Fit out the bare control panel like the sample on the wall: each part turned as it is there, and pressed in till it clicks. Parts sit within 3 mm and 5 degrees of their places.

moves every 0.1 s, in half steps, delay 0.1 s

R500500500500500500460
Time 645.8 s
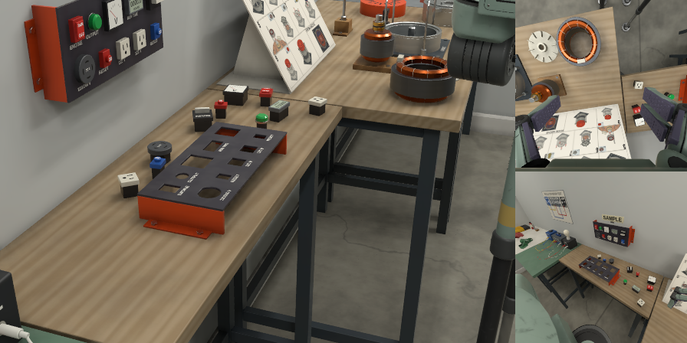C526 R569579635500600500449500414120e648561640

R489510491500514500460e494500503
R473526476500536500460e486496505
R456542462500558500460e471498513
R445552453500578500460e458502520
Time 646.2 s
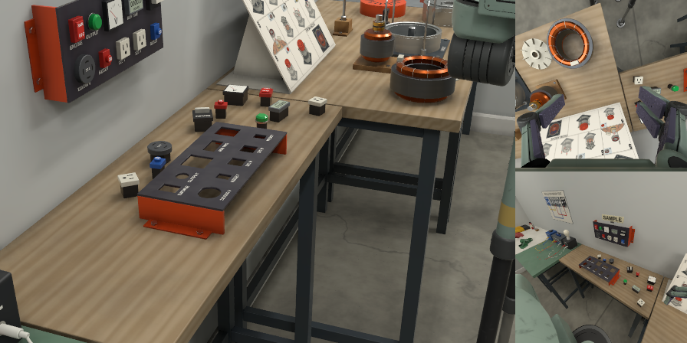C526 R564584630500600500429500430103e645560641

R440556450500590500460e450502522
R441554451499594501460e448498518
R445552453500596503466e449496515
R448550456501596501500e450492511
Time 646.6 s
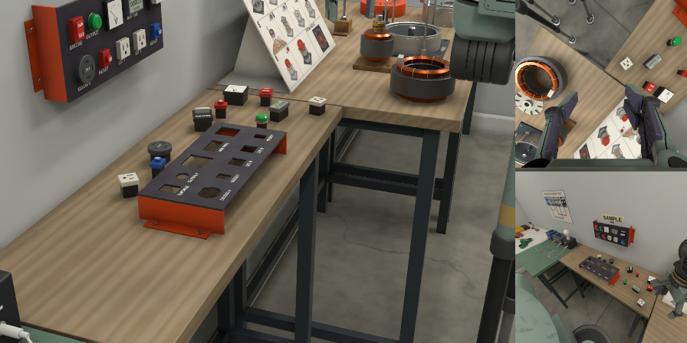C526 R551596620500600500400500492066e634560645

R449548457499594501500e444500514
R448548456499596501500e436514519
R449546457500594503500e434510515
R451546459500594503500e433514513
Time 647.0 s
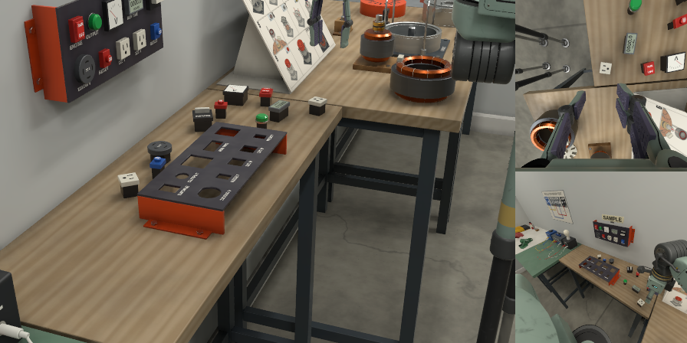C526 R540607610501600500419500559051e620560648

R451546456500596503500e426522514
R449548457499596501500e422530513
R448538456500594500500e421522506
R441522451501596501500e415512497
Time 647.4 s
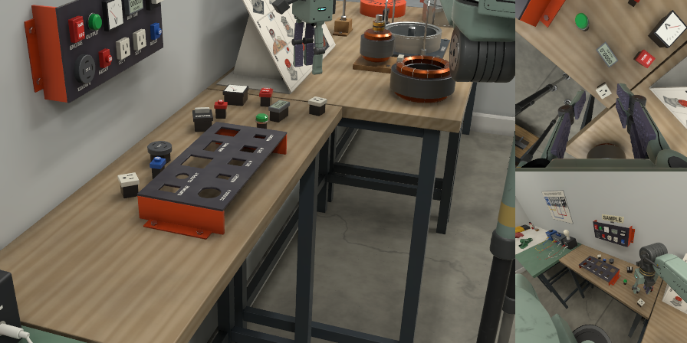C526 R529617601501600500479500598051e603565651

R437512447500594503500e411506487
R431510441500596503500e406508481
R433512442500590500500e409506476
R435518445499584501500e415510473
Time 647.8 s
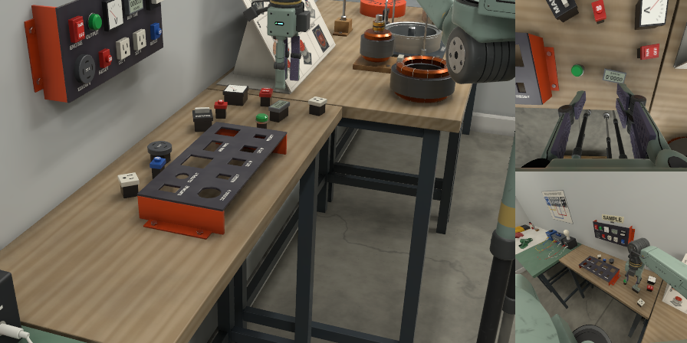C526 R514619589501600500546499589051e582566647

R448526456500570503500e436506475
R468532472501550501500
R485524487499528501500
R494510497499510501500
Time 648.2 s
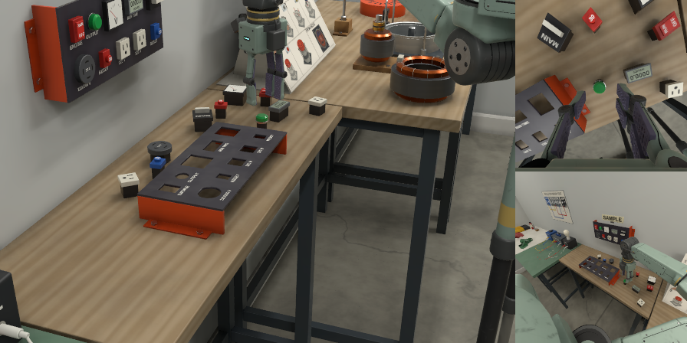C526 R506625582501600500577499564051e572567643

R500502500
hold
R501500501501500501488
R501514501
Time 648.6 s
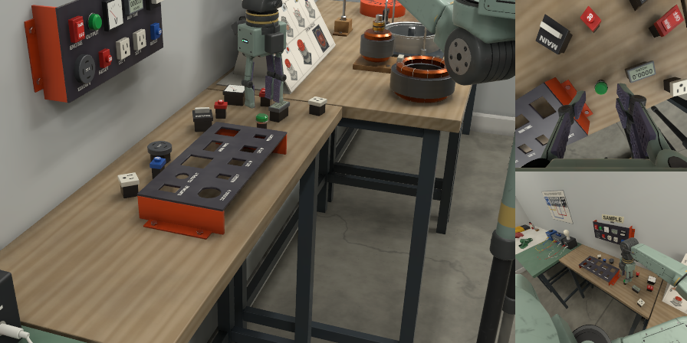C526 R506625582500600500578500563051e572567643

R500534500
R499540501
R499530501499500501473
R500518500
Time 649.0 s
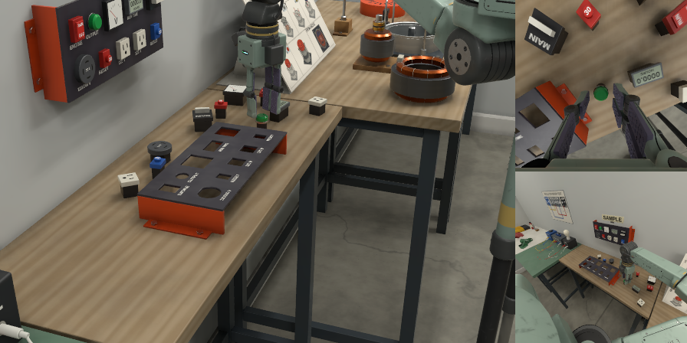C526 R506632582500600500578500563035e572569644

R500510500
R500506500
hold
hold
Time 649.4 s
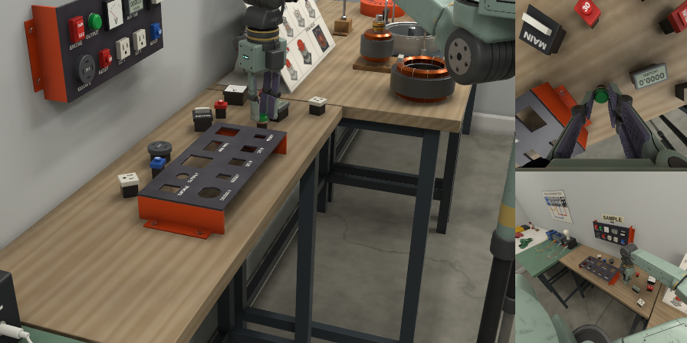C526 R506634582499600500578501563023e572570644

R500472497501490499500
R496438490501478499500
R483418464500456500500
R470420435500436500500
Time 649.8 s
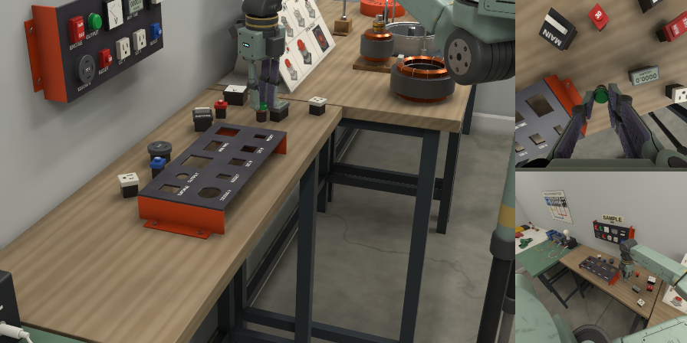C526 R504622578499600500565500576023e569566641

R458440408501420499500
R450464391500412500500
R446484383500408500500e398522420
R446496383500406500500
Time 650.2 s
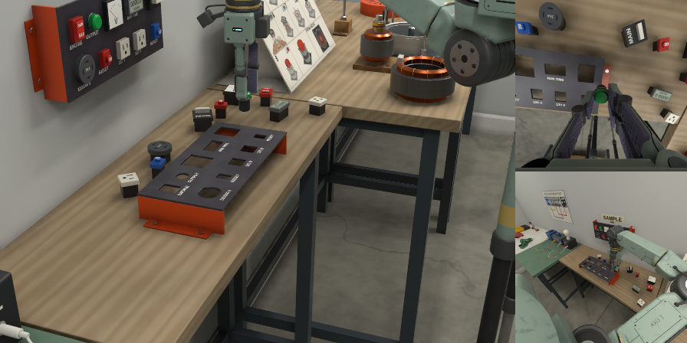C526 R494613556500600500507500600023e549567626

R446500381499404501500
R446502381499404501500
R446504383500406503500
R446508386500410503500
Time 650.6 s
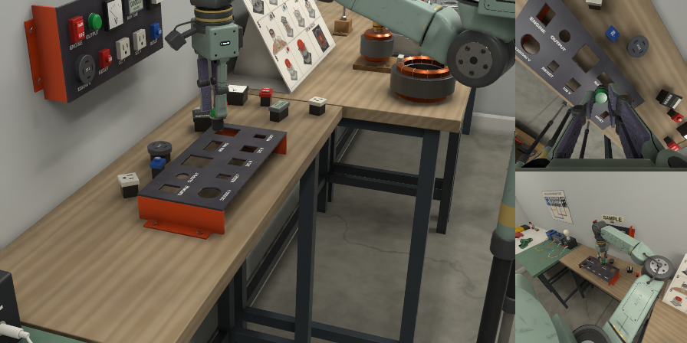C526 R482613531501600501439500579023e532571603

R450514391499420501500
R455524405499436501500
R468532434500454503500
R481534465500472503500
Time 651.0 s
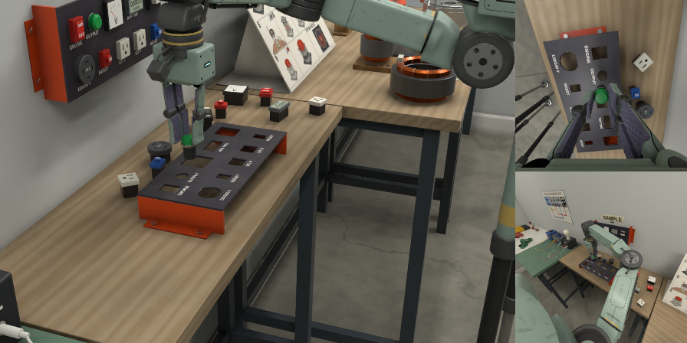C526 R473618510501600501408500540023e524575582

R492522488497488503500
R496510498499496501500
hold
hold
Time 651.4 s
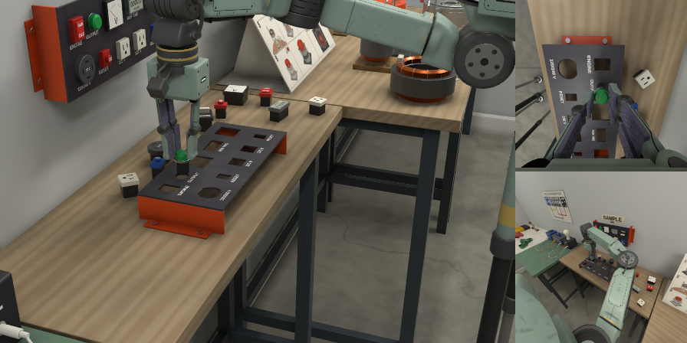C526 R472621509500600500406500535023e524577581

hold
R500504500
R499508499
R497510500
R499510501
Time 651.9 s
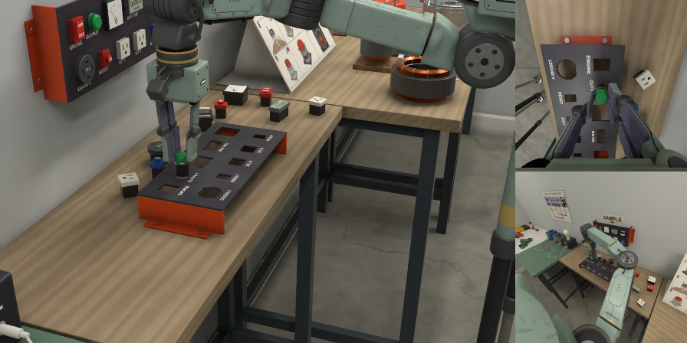C526 R472622509500600500406500535023e523578581

R500512500
R500512500
R500516500
R500522500
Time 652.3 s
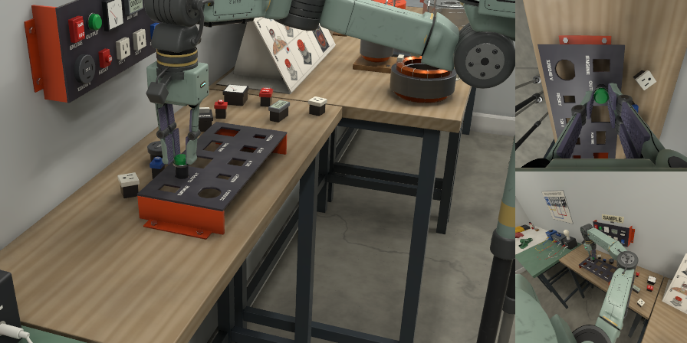C526 R472624509500600500406499535023e523578581

R500516500
R501508501
R500508500
R500512500
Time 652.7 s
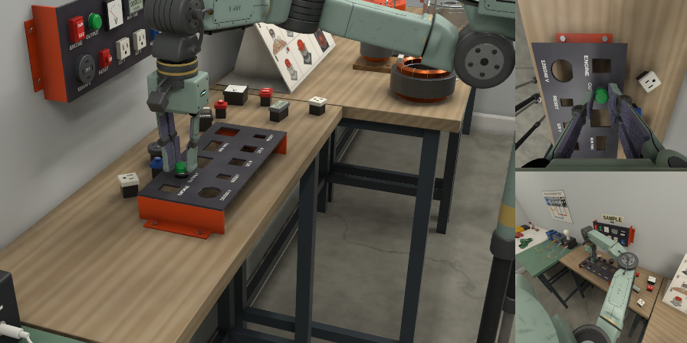C526 R472627509500600500406500535023e523580582

R500512500
R500510500
R500510500
R500512500
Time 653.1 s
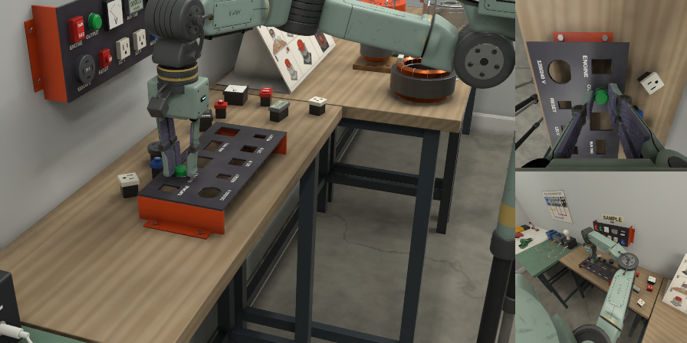C526 R472629509499600500406499535023e523581582

R500516500
R500522500
R500526500
R500530500
R500534500
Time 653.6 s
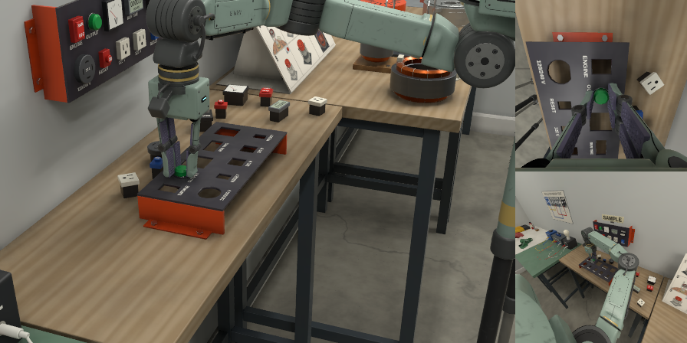C526 R472629509499600500406499535023e523581582

R500538500
hold
R499504499
hold
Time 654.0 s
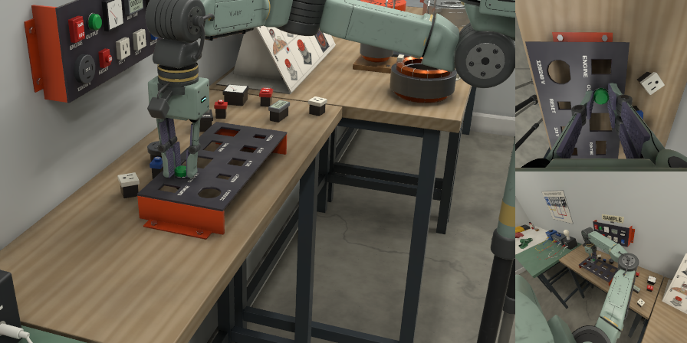C526 R472629509499600500406499535023e523581582

hold
hold
hold
hold
R500500500
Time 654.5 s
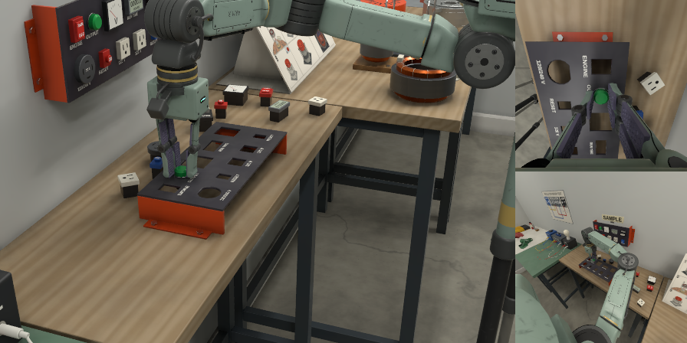C526 R472629509500600500406500535023e523581582

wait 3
R500500500500500500510
R500500500500500500509
hold
hold
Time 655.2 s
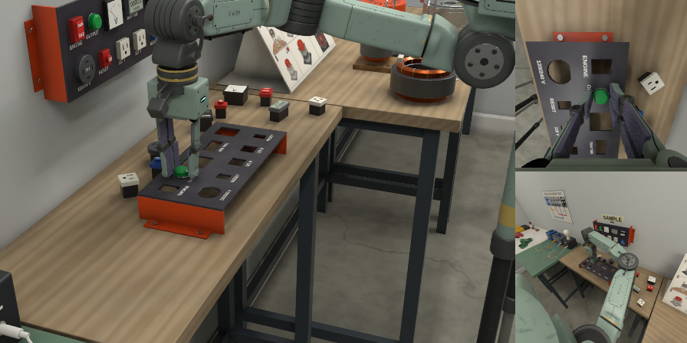C526 R472629509500600500406500535032e523581582

R500496500
R499472501
R494448508500500500503
R474450543500494500500
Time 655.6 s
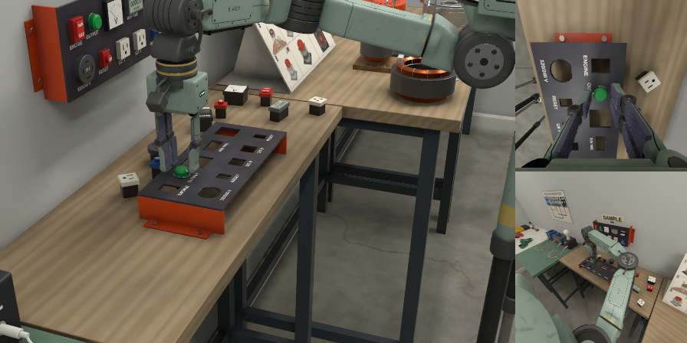C526 R471623510500600500406500535033e524578582

R452472580500490500500
R441504596500488500500
R450530582500490500500
R471544549500492500500
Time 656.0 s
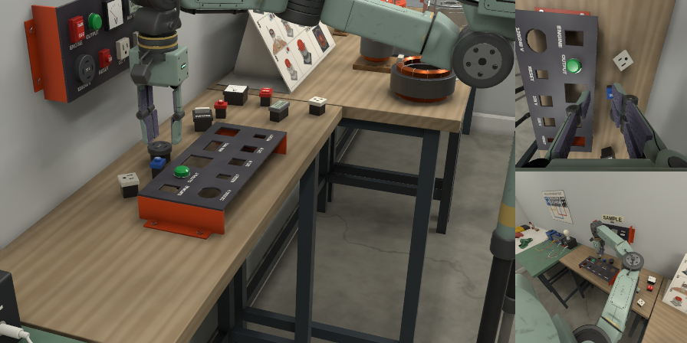C526 R460623528500600500404500527035e525578589

R488544519
R499526501
R500508500
hold
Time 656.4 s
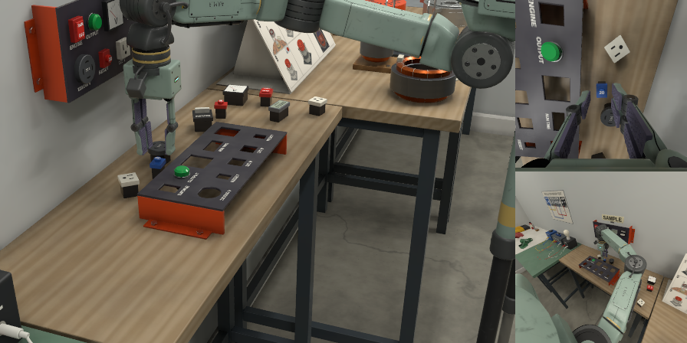C526 R459628530500600500403500525035e525581591

hold
R500516500
R500532500
R500530500
R500518500500500500474
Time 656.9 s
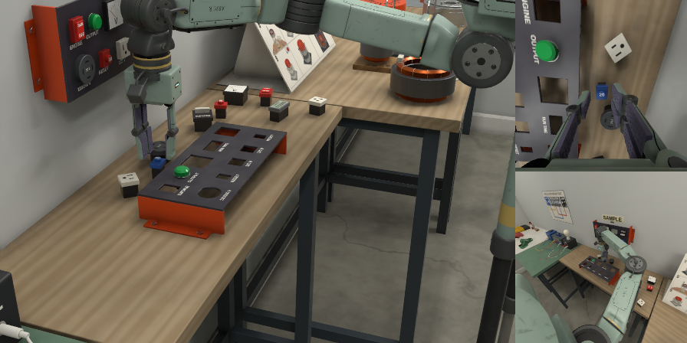C526 R459633530500600500403500526035e524584591

R500510500
R500506500
hold
hold
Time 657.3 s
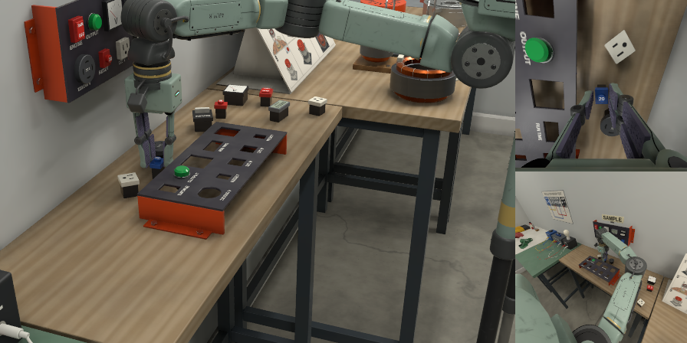C526 R459635530500600500403500525021e524584592

hold
hold
R500468500500512500500
R508436503500528500500
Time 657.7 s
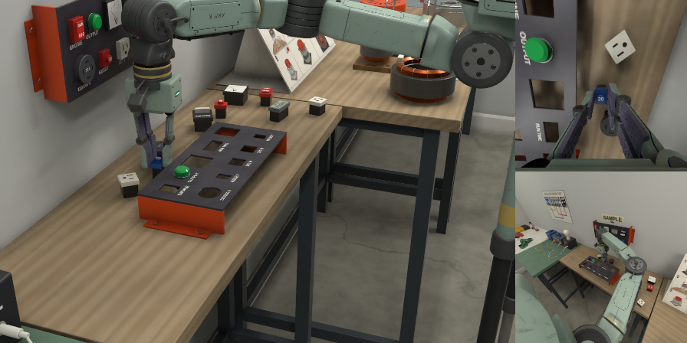C526 R459634530500600500404500527020e525583591

R535414514500556500500
R564416528500582500500
R586442540500598500500
R600474546499602499500
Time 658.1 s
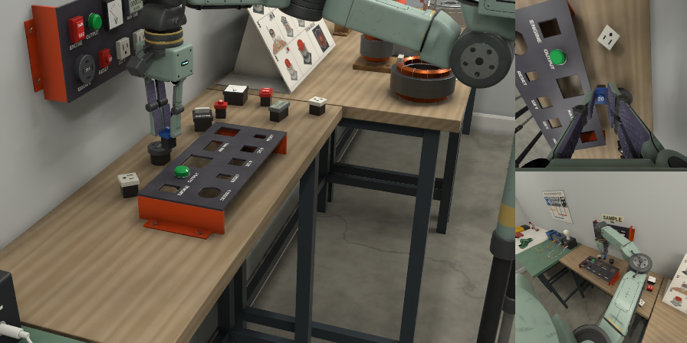C526 R468617534499600500427499568020e531573601

R609492549499604496500
R607500548499600496500e558476580
R607510545500596497500e564478577
R599518542500584497500e563480567
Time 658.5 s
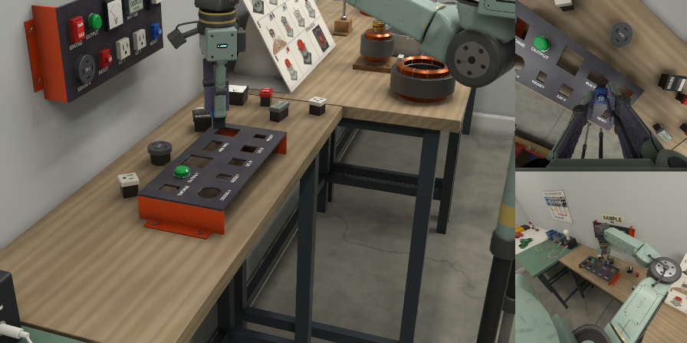C526 R492615544499600500495500600020e544567620

R568528529500560497500
R538534517500538497500
R515524508499518499500
hold
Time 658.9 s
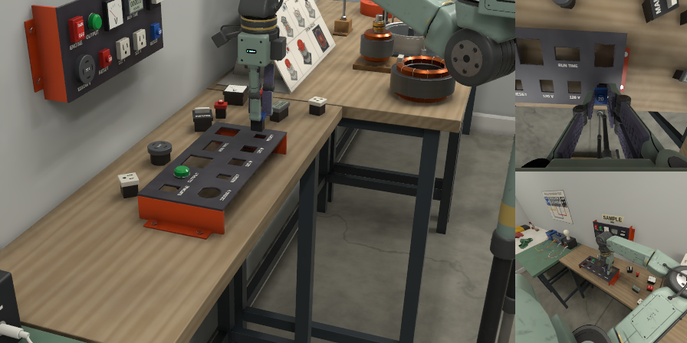C526 R505621550500600500534500594020e551566627

R500500500500500500500
hold
hold
R500504500
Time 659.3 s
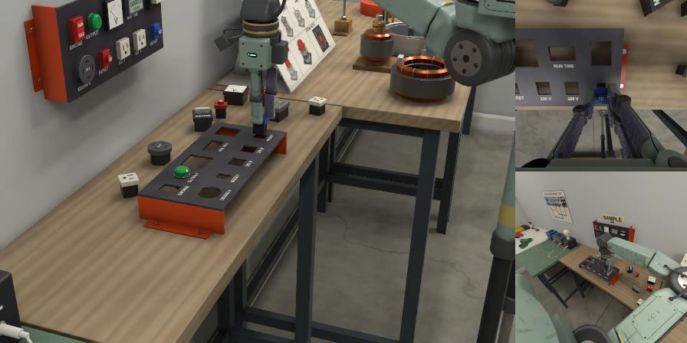C526 R505622550500600500535500594020e551566627

R500508500
R500510500
R500512500
R500512500
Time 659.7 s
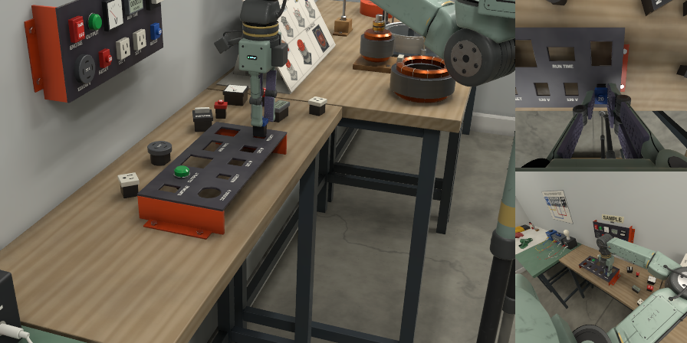C526 R505623550500600500535500594020e551567627

R500510500
R500510500
R500512500
R500510500
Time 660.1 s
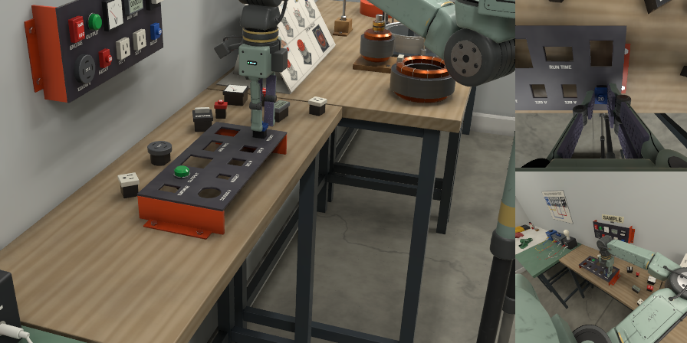C526 R505626550500600500535500594020e551568628

R500510500
R500510500
R500512500
R500512500
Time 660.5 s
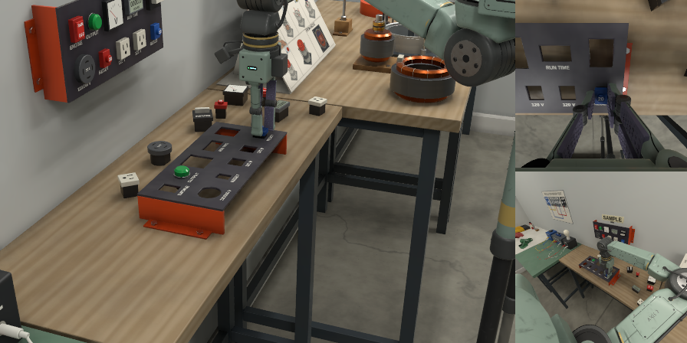C526 R505628550500600500535500594020e550569628

R500510500
R500512500
R500516500
R500522500
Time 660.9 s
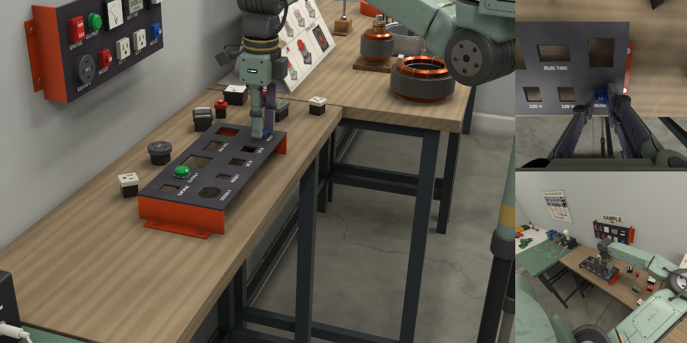C526 R505629550499600500535500594020e550569628

R500526500
R500528500
R500534500
R497502500
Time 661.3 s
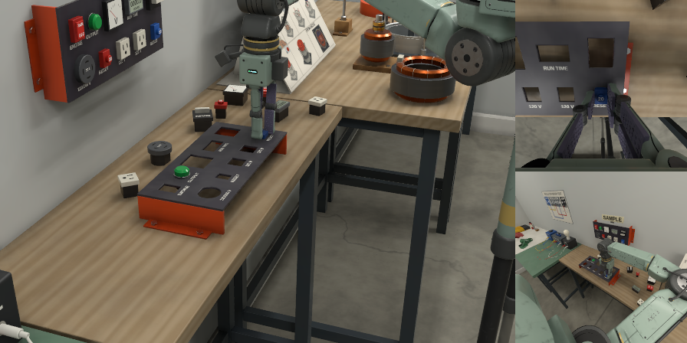C526 R505629550499600500535500594020e550569628

R499502499
hold
hold
hold
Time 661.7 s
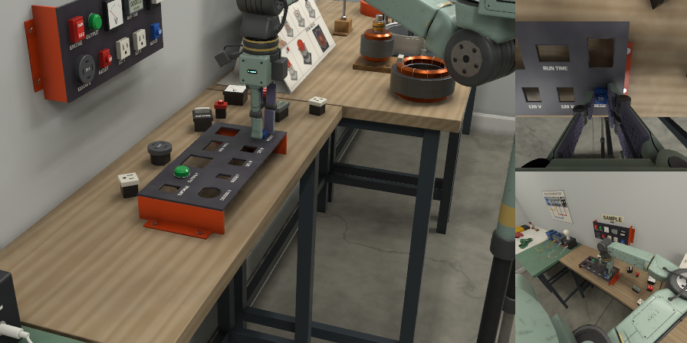C526 R505629550500600500535500594020e550569628

hold
R500500500
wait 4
R500500500500500500510
R500500500500500500509
hold
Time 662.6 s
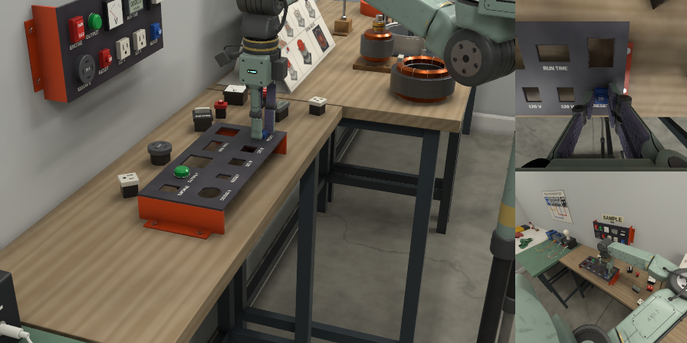C526 R505629550500600500535500594028e550569628

hold
R500488500
R501464501
R506454524500502500535
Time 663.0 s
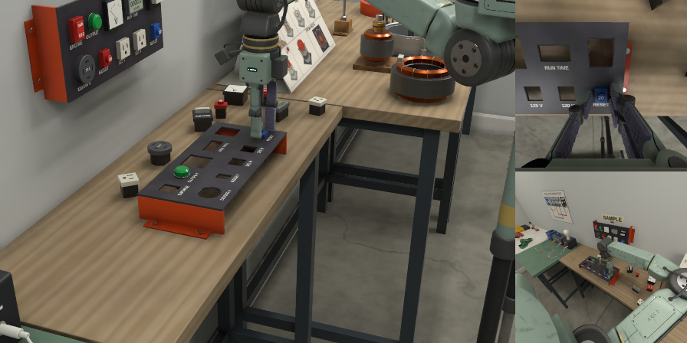C526 R505626550500600500535500594029e551567628

R516468570500506500500
R522486605500508500500
R524494617501510499500
R524500614500512497500e583520560
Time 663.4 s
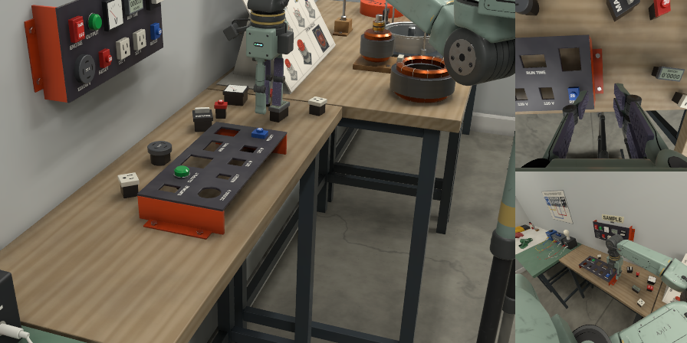C526 R509621570499600500541500591050e566567640

R526502613499512499500e586526554
R524508614501510499500
R522518603503508500500
R517528577501506499500
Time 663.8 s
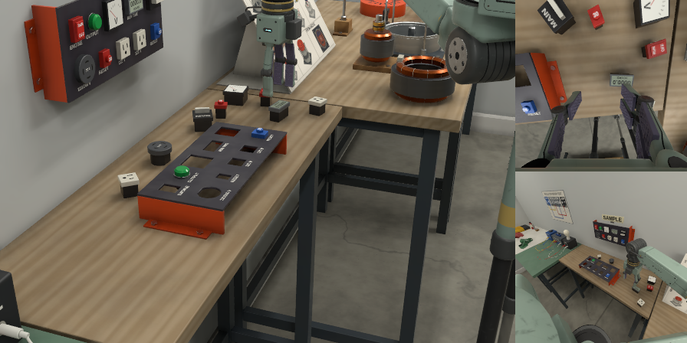C526 R514623594500600500548500588064e585572650

R510534546501504499500
R502530517
R500516503
hold
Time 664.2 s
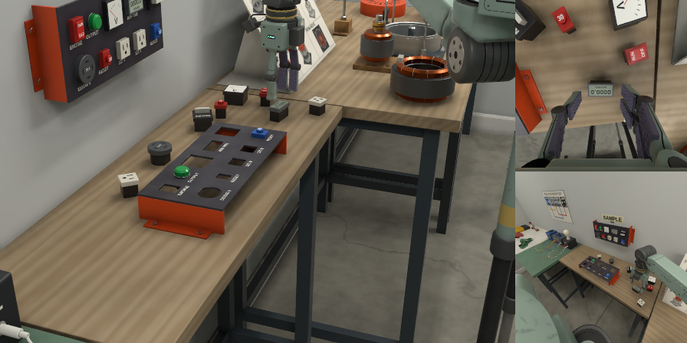C526 R516628600500600500549500587064e589575652

hold
R499516499
R499532499
R500530500
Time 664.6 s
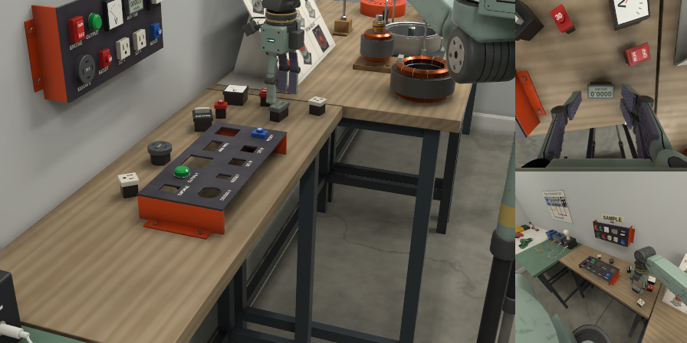C526 R516632600500600500549499587064e589577652

R500518500499500501473
R501510499
R500506500500500500500
R500504500
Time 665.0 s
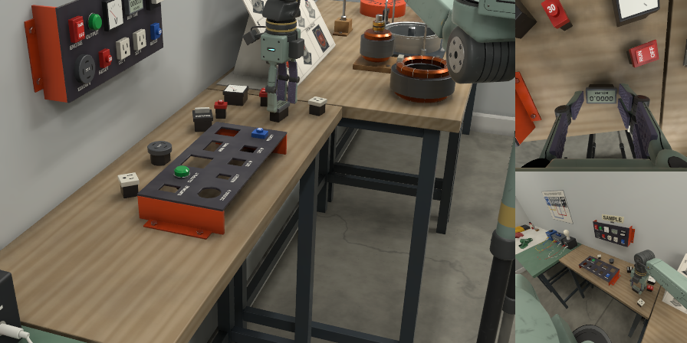C526 R516635600500600500549500587050e589578653

hold
hold
R499472499500486500500
R497442494500466500500
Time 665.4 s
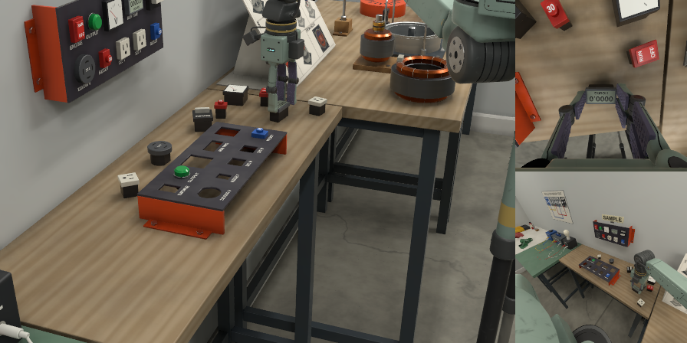C526 R516632600500600500546500589049e589577653

R489426477500438500500e471488489
R479426460501412499500
R469444444501402499500
R466462434500398500500e435474465
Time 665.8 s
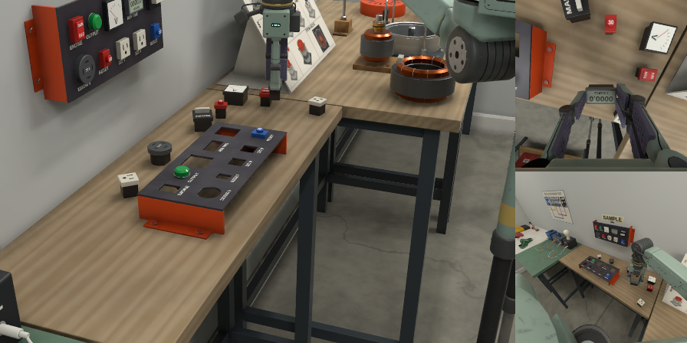C526 R511617592500600500488500599049e579575649

R464480432500400500500e436480464
R464488432500400500500
R463496431500396500500e433502464
R463500434500398500500e442494461
